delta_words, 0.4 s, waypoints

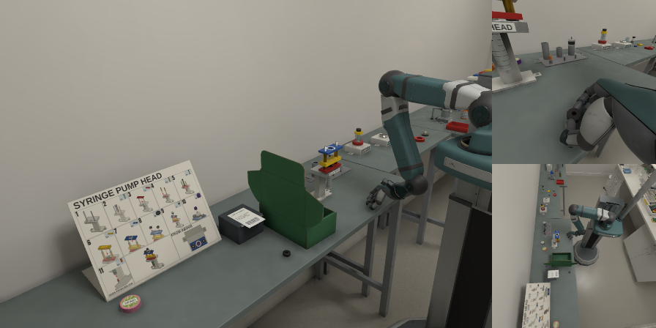R 452 762 1318, -61 79 11, 19 0 98, 11, tips 17 27 106, 18 63 107, 6 44 71. Base. Camera 763, -2 39 92, 100 4 0

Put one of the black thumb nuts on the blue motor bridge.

R left 15 up 64 away 4 tipnear 7 ccw 2 tipright 4 close 11t501503499i501495498m500500495 B500500500
